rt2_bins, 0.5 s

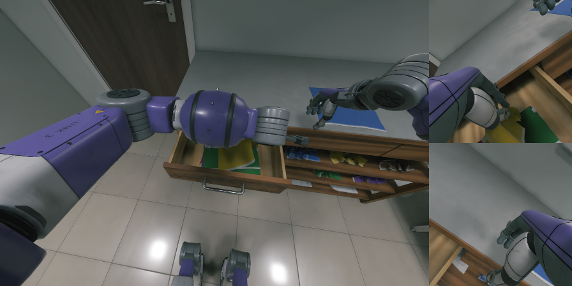R 548 -266 883, 0 0 -100, 100 2 0, 50, tips 14 14 124, 21 79 125, 4 79 125, -13 80 122. L 489 -90 814, 4 -1 -100, -100 1 -4, 0, tips 21 -44 122, 25 -59 126, 5 -56 126, -13 -50 122. Base. Head 8 56. Camera 177 10 1225, 55 8 -83, 14 -99 0

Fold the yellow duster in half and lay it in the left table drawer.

0 128 128 128 128 128 128 123 128 128 128 128 128 128 128 128 128 128 128 128 126 148 169 128 122 113 255 128 128 128 128 128 128 128 128 128 128 128 128 128 128 128 128 128
